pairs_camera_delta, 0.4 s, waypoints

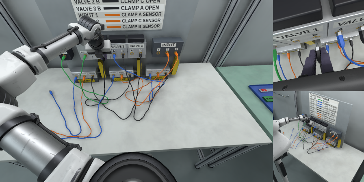R -179 -185 672, -3 21 98, 100 -5 4, 13. Base. Head -4 48. Camera 602, 0 -67 -74

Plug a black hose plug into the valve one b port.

position x=+1 y=-6 z=+5 rotation rx=+0.0 ry=-0.4 rz=+0.4 grip=-12 | base forward=+0 left=+0 turn_left=+0.0
